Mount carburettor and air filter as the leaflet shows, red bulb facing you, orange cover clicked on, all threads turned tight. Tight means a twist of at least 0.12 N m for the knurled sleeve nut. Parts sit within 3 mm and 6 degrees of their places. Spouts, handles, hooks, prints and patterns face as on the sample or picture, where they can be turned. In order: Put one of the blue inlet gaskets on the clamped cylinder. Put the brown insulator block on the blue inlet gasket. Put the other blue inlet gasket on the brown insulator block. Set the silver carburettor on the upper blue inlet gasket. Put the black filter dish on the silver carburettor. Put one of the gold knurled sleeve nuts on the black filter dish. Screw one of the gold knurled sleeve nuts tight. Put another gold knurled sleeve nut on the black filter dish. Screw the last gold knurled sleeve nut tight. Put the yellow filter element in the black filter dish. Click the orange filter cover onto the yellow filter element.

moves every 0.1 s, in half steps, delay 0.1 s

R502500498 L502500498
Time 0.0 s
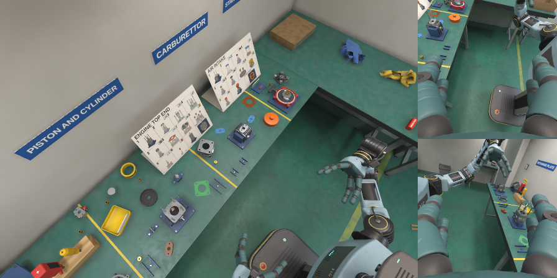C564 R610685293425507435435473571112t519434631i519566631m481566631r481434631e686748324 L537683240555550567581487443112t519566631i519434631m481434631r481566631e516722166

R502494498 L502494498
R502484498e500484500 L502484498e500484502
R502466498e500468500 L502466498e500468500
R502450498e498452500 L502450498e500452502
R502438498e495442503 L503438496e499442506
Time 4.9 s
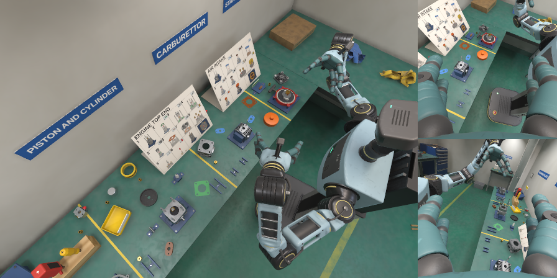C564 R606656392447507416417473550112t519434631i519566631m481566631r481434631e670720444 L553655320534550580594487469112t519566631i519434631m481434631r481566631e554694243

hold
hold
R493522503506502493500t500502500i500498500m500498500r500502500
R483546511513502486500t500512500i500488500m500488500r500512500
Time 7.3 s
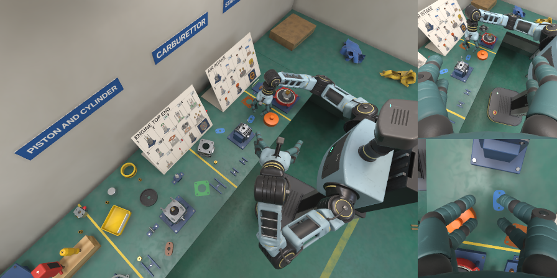C564 R568752418490597480413501549029t519477631i519522631m481522631r481478631e646722438 L553655321534550580594487469112t519566631i519434631m481434631r481566631e554694243

R468574516527498487500
R477556514522498492500
R486532507513500497500
R495514503506500499500
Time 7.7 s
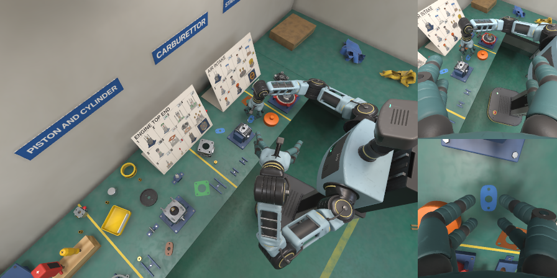C564 R562767422500600498413501548029t519477631i519522631m481522631r481478631e638723433 L552655320534550580594487469112t519566631i519434631m481434631r481566631e554694243

hold
hold
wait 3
R504498499
hold
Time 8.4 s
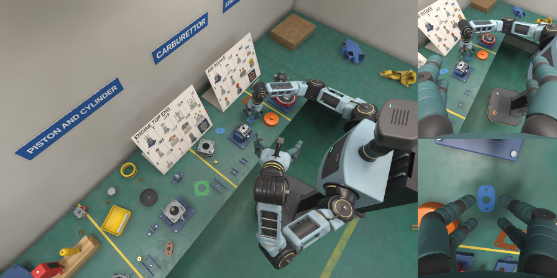C564 R562768422500600500412500548029t519477631i519522631m481522631r481478631e637723433 L552655320534550580594486469112t519566631i519434631m481434631r481566631e554694243

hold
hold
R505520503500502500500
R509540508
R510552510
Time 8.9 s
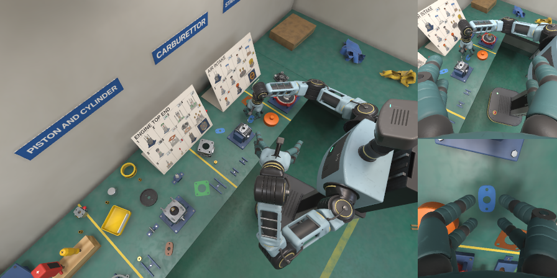C564 R562769422500600500413500549029t519477631i519522631m481522631r481478631e637723433 L552655320534550580594486469112t519566631i519434631m481434631r481566631e554694243

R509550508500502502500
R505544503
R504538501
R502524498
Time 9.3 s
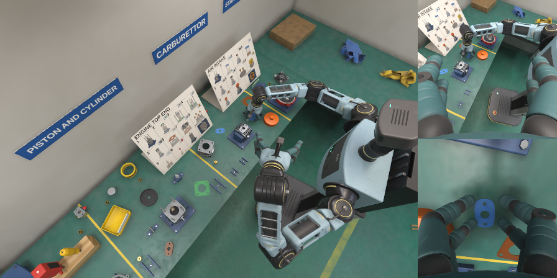C564 R563778424500600500413500550029t519477631i519522631m481522631r481478631e639726433 L553655321534550580594486469112t519566631i519434631m481434631r481566631e554694243

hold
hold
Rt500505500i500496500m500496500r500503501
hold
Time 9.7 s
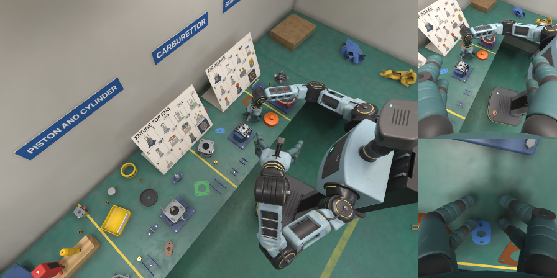C564 R563781424500600500413500550029t519477631i519522631m481522631r481478630e639727432 L553655320534550580594487469112t519566631i519434631m481434631r481566631e554694243

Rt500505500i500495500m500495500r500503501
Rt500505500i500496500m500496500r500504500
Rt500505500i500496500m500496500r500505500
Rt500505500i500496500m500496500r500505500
